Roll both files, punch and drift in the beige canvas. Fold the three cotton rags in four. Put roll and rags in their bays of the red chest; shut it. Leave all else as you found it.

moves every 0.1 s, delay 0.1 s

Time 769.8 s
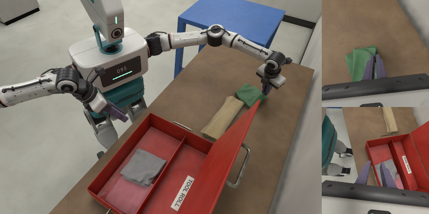C550 R463673383551585514553482417033e356633365 L640713457525595520556503417007e566650492

L498491502498499500500
L495481505496499499500
L494475507496499498500
L494472507496499498500
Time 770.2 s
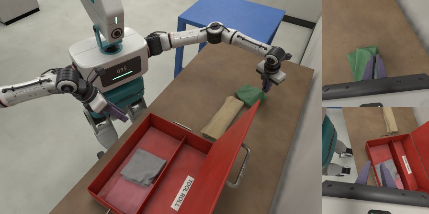C550 R463673383551585514553482417033e356633365 L639708458526595516557499418007e566648496

L493470507496499498500
L492468508496498498500
L491467509496498498500e495490518
L489466509496499498500
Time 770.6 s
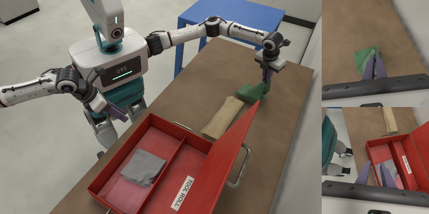C550 R463673383551585514553482417033e356633365 L636694462529595511558492419007e565645506

L487465508495498498500
L485463507494497497500
L482460506493497497500
L479458505493498497500
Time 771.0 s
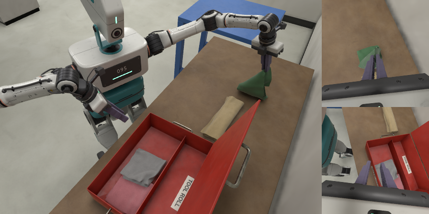C550 R463673383551585514553482417033e356633365 L629678465533594504560482422007e562642514

L477458504493498497500
L475459502493497497500e493492512
L474462501493497497500
L473465500493497498500
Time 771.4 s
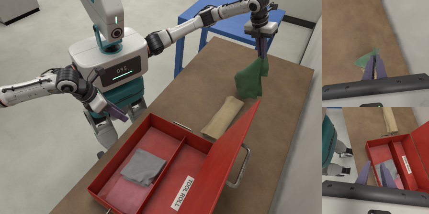C550 R463673383551585514553482417033e356633365 L619659466538592494562470427007e560640521

L471468497493497498500
L468470492493497497500
L463471488492497497500e493487505
L460473484492497498500e490482505
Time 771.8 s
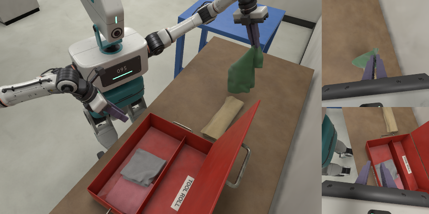C550 R463673383551585514553482417033e356633365 L605645464543589486563459434007e558638524

L460474482492498498500e491482501
L462477482492498498500e492485500
L467481484492497498500
L475485488493497498500
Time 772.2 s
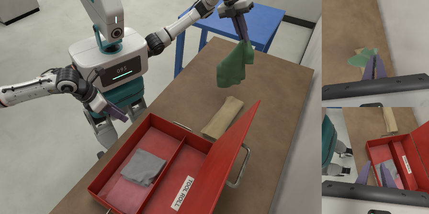C550 R463673383551585514553482417033e356633365 L588634457547585477564449443007e554631525

L486492493496499499500
L496498497
hold
hold
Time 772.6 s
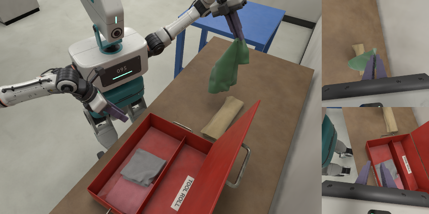C550 R463673383551585514553482417033e356633365 L583631454549583474564445447007e553628525

hold
hold
L500500499499500500500
R501500500 B500500502
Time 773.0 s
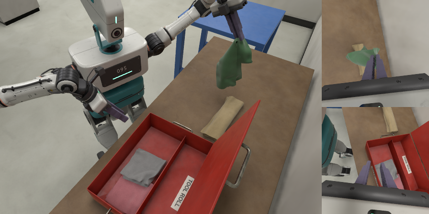C550 R463673383551585514553482417033e356633365 L583631454549583473564445447007e553628525

R502500501 L500500498 B500500505
R503500501500499500500 L500500497500501500500 B500500508
R503500501 L500500495 B500500509
R503500501500499500500 L499500493500501500500 B500500511
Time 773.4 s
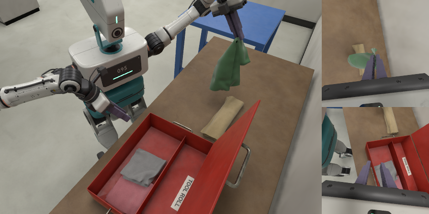C550 R466673384551585516555482419033e358633364 L583631456549583473565445448007e552628526

R502500501500499500500 L498499490500502500500 B500500513
R502500501500499500500 L499499488500503500500 B500500515
R503500501500499500500 L499500487500503500500 B500500517
R503500501500499500500 L498501486500503500500 B500500518
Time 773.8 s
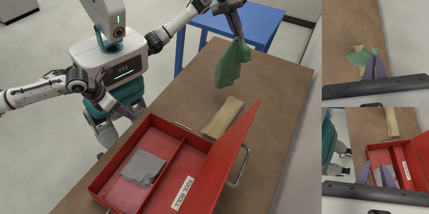C550 R470673386550585518560482422033e364632361 L583631457549583474565445448007e550627529

R502500501 L498500483500503500500 B500500520
R501500501 L498500481500504500500 B500500521
R502500501500499500500 L498500480499504500500 B500500522
L498500479499504499500e499492492 B500500522
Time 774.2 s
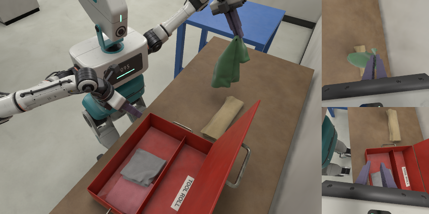C550 R476673389548585522565482426033e372631357 L583631459550583475566445449007e547625532

L498500478500504499500 B500500523
R500501500 L497499477500505500500 B500500523
L498500477499505500500 B500500523
L498500477500504500500 B500500523
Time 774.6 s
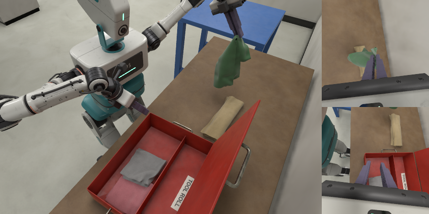C550 R483673392546585526571482432033e381631352 L583631460550583475566445449007e542621535

L498500477500504500500 B500500522
L497500476499505500500 B500500521
L497500477499505500500 B500500521
R499499500 L498500479500504500500 B500500520
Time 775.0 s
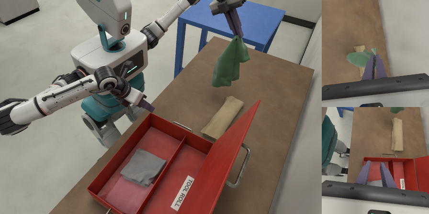C550 R488673396544585529575482437033e389631349 L583631459550583475566445449007e539619536

R499499499 L499500479500504500500e499493488 B500500518
R498500499500501500500 L498499479500504500500 B500500517
R498500499 L498499481499504499500 B500500515
R498500499 L498500483499504499500 B500500513
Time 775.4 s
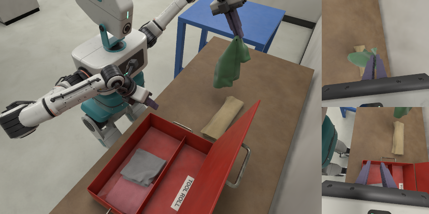C550 R491673399543585531578482440033e396632347 L583631458550583475566445449007e535616537

R498500498 L499500485500503500500 B500500511
R498500498500501500500 L499500486500503500500 B500500510
R498500498 L498500488 B500500507
R498500499500501500500 L499500491500502500500 B500500505
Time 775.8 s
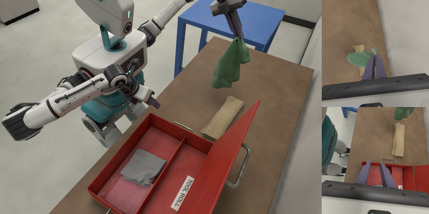C550 R493673400542585532580482442033e399632345 L583631457550583474565445448007e534615536

R498500498 L499500492
R498500497500501500500 L499500494500501500500
R498500498 L499500495
R498500499500501500500 L500499497
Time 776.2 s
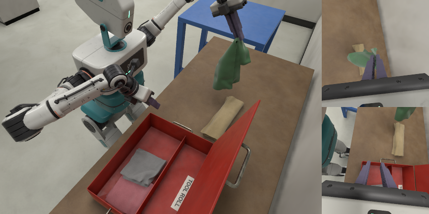C550 R492673399543585531579482442033e399633345 L583631455549583474564445447007e534614535

L500500498
L500500499
hold
hold
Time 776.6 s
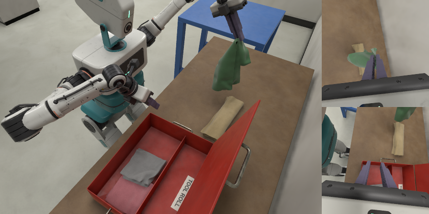C550 R492673399543585531579482441033e398633345 L583631454549583473564445447007e534614534

hold
hold
hold
hold
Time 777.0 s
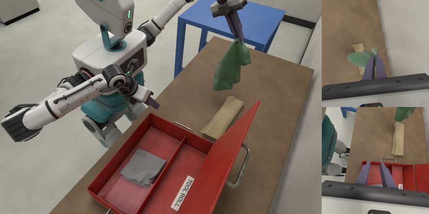C550 R492673399543585531579482441033e398633345 L583631454549583473564445447007e534614534

hold
hold
hold
hold
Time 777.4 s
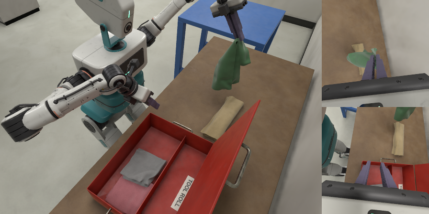C550 R492673399543585531579482441033e398633345 L583631454549583473564445447007e534614534

hold
hold
hold
hold
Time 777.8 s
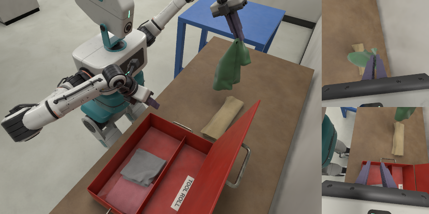C550 R492673399543585531579482441033e398633345 L583631454549583473564445447007e534614534

hold
hold
hold
hold
hold
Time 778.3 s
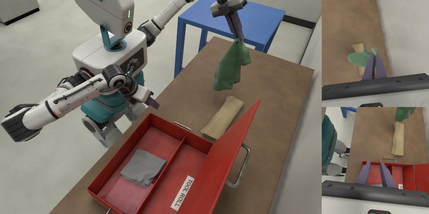C550 R492673399543585531579482441033e398633345 L583631454549583473564445447007e534614534

hold
hold
hold
R507501504505500498500 L495499499500506499500
R515503509510500495500 L489498499501513498500
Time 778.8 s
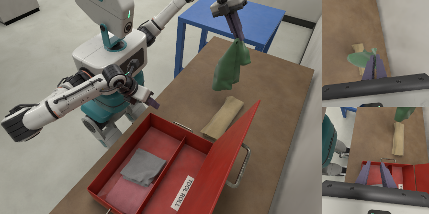C550 R493673399543584532579482441033e398633345 L582631454549583473564445446007e534614534

R520504511512499494500 L486498499501515498500
R522505512512499494500 L485498499501515498500
R524505513512500494500 L484498499501515498500
R525505514512500494500 L482498499502515498500
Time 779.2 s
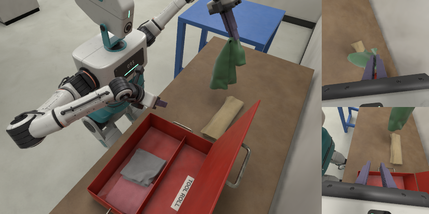C550 R502675404549573547578486439033e401638342 L576630453545582463548444433007e534617538

R526506514512499494500e513508496 L481498499502515498500
R527506514512499494500 L480498499501515498500
R527506514512500494500 L481497500501515498500e498503509
R526505514512500494500 L481497500501515498500
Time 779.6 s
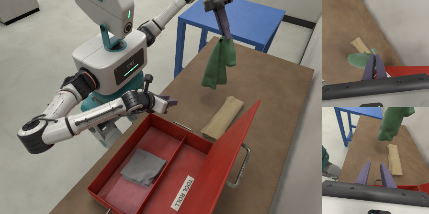C550 R513678411554559560578491438033e407642340 L568629453538581456529444422007e535619542

R525504513512500493500 L481497499501514498500
R524504512512500493500 L482498499501514498500
R522504511512499494500 L484499499501515498500
R519503510512499494500 L485499500501515498500
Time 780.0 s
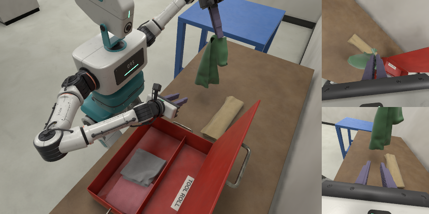C550 R524680416559542569578495437033e416650338 L560628453531581449509445417007e534621544

R516502509512500494500 L487499500501515498500
R513501506511500495500e508536499 L489499500501514499500e502503501
R507500503507500497500 L494499500501509499500e499499501
Le499499500
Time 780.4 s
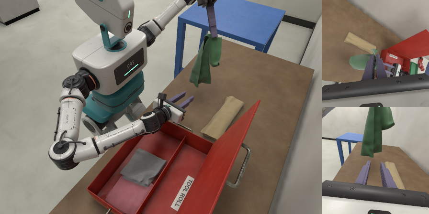C550 R531681420561526575578500437033e422664338 L554627453521581445489446416007e535623546

hold
hold
hold
hold
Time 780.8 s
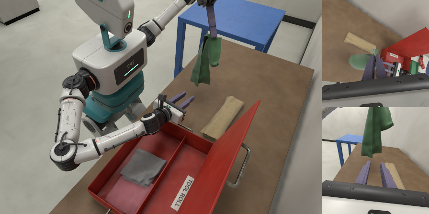C550 R531681420561524575578500437033e422666338 L554627453521581445488446416007e535623546

hold
hold
hold
hold
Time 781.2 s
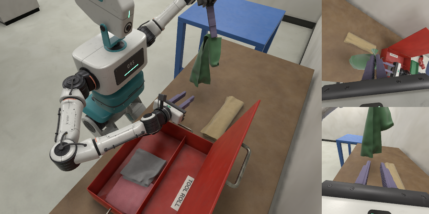C550 R531681420561524575578500437033e422666338 L554627453521581445488446416007e535623546

hold
hold
hold
hold
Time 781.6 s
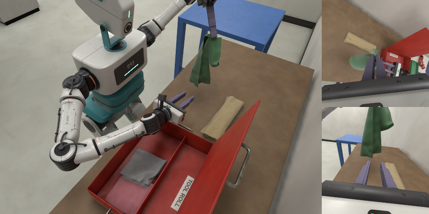C550 R531681420561524575578500437033e422666338 L554627453521581445488446416007e535623546

hold
hold
hold
hold
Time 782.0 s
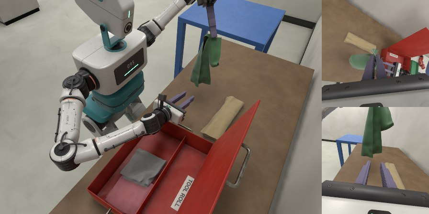C550 R531681420561524575578500437033e422666338 L554627453521581445488446416007e535623546

hold
hold
hold
hold
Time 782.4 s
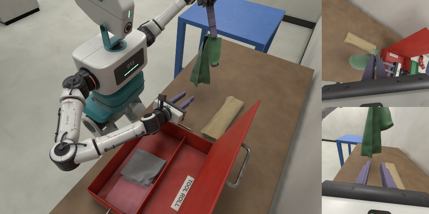C550 R531681420561524575578500437033e422666338 L554627453521581445488446416007e535623546

hold
hold
hold
hold
R500500502500498499500 L499499499500506499500
